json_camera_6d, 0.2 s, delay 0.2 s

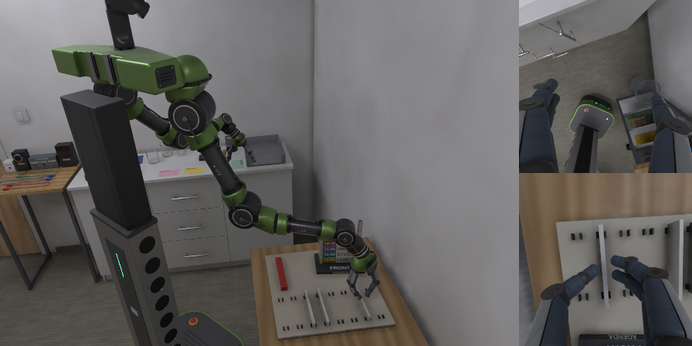R 360 418 1280, 1 98 17, -99 3 -10, 16, tips 0 -17 145, 12 16 147, -12 16 146. L -102 -77 2052, 11 85 51, 95 6 -30, 126, tips 0 75 145, 12 -74 147, -12 -74 147. Base. Camera 1870, -6 -88 -47
{"right": {"position": [0.360, 0.418, 1.280], "rotation": [0.106, 0.171, -0.980, -0.994, 0.032, -0.102], "gripper": 0.016, "thumb": [0.000, -0.017, 0.145], "index": [0.012, 0.016, 0.147], "middle": [-0.012, 0.016, 0.146]}, "left": {"position": [-0.102, -0.077, 2.052], "rotation": [0.291, -0.520, 0.803, 0.951, 0.064, -0.303], "gripper": 0.126, "thumb": [0.000, 0.075, 0.145], "index": [0.012, -0.074, 0.147], "middle": [-0.012, -0.074, 0.147]}, "base": [0.000, 0.000, 0.000]}

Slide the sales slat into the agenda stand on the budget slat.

{"right": {"position": [0.361, 0.424, 1.281], "rotation": [0.092, 0.155, -0.984, -0.996, 0.014, -0.090], "gripper": 0.016, "thumb": [0.000, -0.016, 0.145], "index": [0.012, 0.016, 0.147], "middle": [-0.012, 0.016, 0.146]}, "left": {"position": [-0.102, -0.077, 2.051], "rotation": [0.291, -0.519, 0.803, 0.951, 0.063, -0.303], "gripper": 0.126, "thumb": [0.000, 0.075, 0.145], "index": [0.012, -0.074, 0.147], "middle": [-0.012, -0.074, 0.147]}, "base": [0.000, 0.000, 0.000]}
